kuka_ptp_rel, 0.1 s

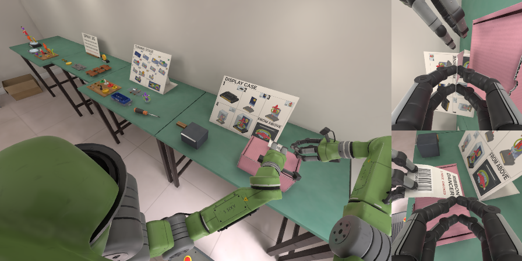R joints 10 27 51 26 88 -120 53, 671 -119 175, 17 71 -68, 97 -24 0, 0, tips 18 -7 146, 18 6 146, -18 9 146, -18 -4 146. L joints -38 -6 32 97 -17 -72 54, 603 -45 197, 94 -6 -34, -34 2 -94, 0, tips 18 5 146, 18 -6 147, -18 -7 146, -18 4 146. Torso joints 651. Base. Head 31 46. Camera 102 40 719, 59 36 -72, 52 -86 0

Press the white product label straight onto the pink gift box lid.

R: PTP_REL {A1 -0.35, A2 0.11, A3 -0.15, A4 -0.04, A5 -0.11, A6 0.17, A7 -0.07}
L: PTP_REL {A1 -0.10, A2 -0.07, A3 -0.46, A4 -0.19, A5 -0.93, A6 0.63, A7 0.50}
